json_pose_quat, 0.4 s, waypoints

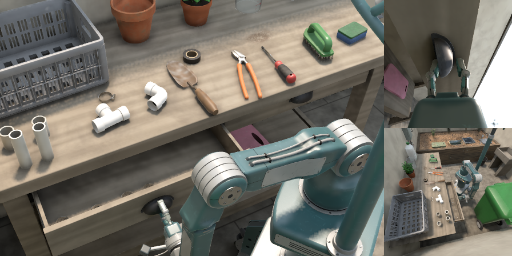R 431 221 49, 78 -58 23, -19 14 97, 32. Base. Camera 6 901 1181, 31 -63 -71, -89 -45 1
{"arm": {"position": [0.431, 0.221, 0.049], "rotation": [0.702, 0.553, 0.277, 0.353], "gripper": 0.032}, "base": [0.000, 0.000, 0.000]}

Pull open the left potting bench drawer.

{"arm": {"position": [0.372, 0.264, 0.053], "rotation": [0.701, 0.552, 0.279, 0.355], "gripper": 0.000}}
